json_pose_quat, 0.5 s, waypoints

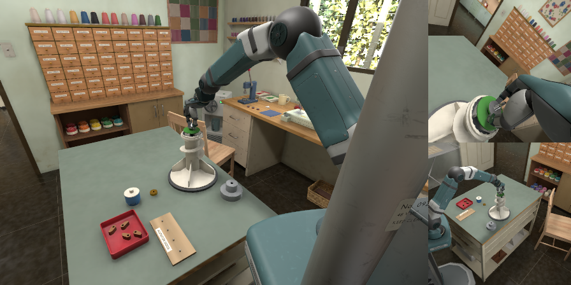R 679 272 272, 6 2 -100, 92 38 6, 16, tips 15 24 124, 15 67 126, 6 44 67. Base. Camera -176 328 635, 87 -16 -46, -17 -99 2
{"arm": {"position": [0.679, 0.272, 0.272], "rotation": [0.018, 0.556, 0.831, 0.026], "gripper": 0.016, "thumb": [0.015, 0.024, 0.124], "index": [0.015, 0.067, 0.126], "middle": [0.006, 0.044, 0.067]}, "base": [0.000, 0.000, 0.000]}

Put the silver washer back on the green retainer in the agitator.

{"arm": {"rotation": [0.018, 0.555, 0.831, 0.025], "gripper": 0.032, "thumb": [0.015, 0.014, 0.124], "index": [0.015, 0.079, 0.125], "middle": [0.006, 0.044, 0.069]}}
